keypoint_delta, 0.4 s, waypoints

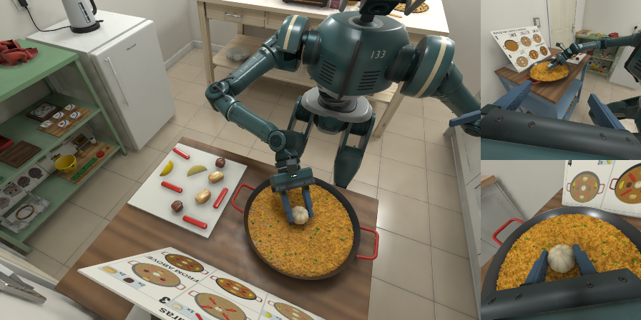R 157 609 327, 21 56 -81, -97 0 -25, 47. L 572 429 452, -94 31 -10, -3 22 98, 110. Base. Camera 664, -1 76 65, 100 1 0

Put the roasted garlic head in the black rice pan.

R501508498513500503486500496 L500500500 B500500500
